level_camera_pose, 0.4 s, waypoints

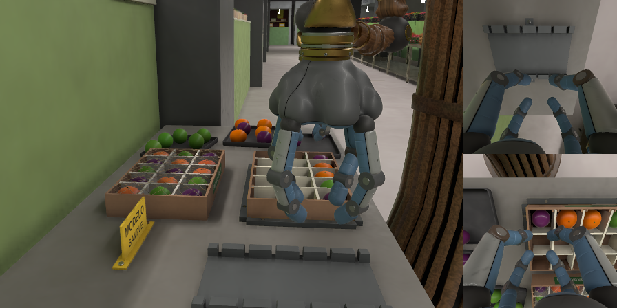R 197 262 1087, 0 100 -1, -77 0 -64, 47, tips 0 -33 179, 33 0 179, 0 33 179, -33 0 179. L 111 215 515, 0 100 0, 77 0 64, 55, tips 0 37 179, 37 0 179, 0 -37 178, -37 0 179. Camera 1195, 0 28 96, 100 0 0
R549566522500600499423500436047t500500500i500500500m500500500r500500500 L528554379500600500577500564055t500500500i500500500m500500500r500500500

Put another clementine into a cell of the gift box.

R537566558500600500423500436048t500499500i501500500m500501500r499500500
